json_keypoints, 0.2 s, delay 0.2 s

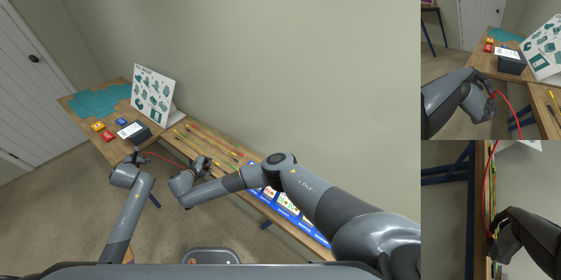R 501 1 6, 20 -70 -68, 98 9 20, 0, tips 17 34 107, 25 56 107, 6 44 73, -13 40 64. L 518 316 60, 63 -33 -70, -32 -94 16, 0, tips 17 -34 108, 25 -55 110, 6 -45 63, -14 -44 56. Base. Head 0 48. Camera 129 0 624, 67 0 -74, 0 -100 0
{"right": {"points": [477.0, 85.1, 87.3, 491.7, -0.1, 3.5, 511.2, 1.6, 7.5], "thumb": [17.0, 34.4, 106.8], "index": [24.8, 56.2, 107.5], "middle": [5.6, 44.1, 72.5], "ring": [-13.2, 40.3, 64.2]}, "left": {"points": [442.4, 355.3, 144.2, 514.8, 306.3, 61.4, 521.2, 325.0, 58.3], "thumb": [17.1, -34.1, 108.3], "index": [24.6, -54.6, 109.8], "middle": [5.6, -45.0, 62.7], "ring": [-13.6, -43.6, 56.0]}, "base": [0.0, 0.0, 0.000], "head": [-0.001, 0.836]}

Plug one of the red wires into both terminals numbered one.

{"right": {"points": [476.2, 85.3, 85.0, 490.6, -0.2, 1.4, 510.1, 1.6, 5.3], "thumb": [19.0, 42.4, 103.8], "index": [23.8, 48.1, 104.5], "middle": [5.6, 44.2, 67.7], "ring": [-13.2, 40.3, 59.5]}, "left": {"points": [442.5, 355.4, 144.3, 514.8, 306.2, 61.6, 521.3, 325.2, 58.4], "thumb": [20.5, -47.4, 101.2], "index": [23.6, -40.7, 99.9], "middle": [5.6, -45.0, 62.8], "ring": [-13.7, -43.6, 56.1]}}
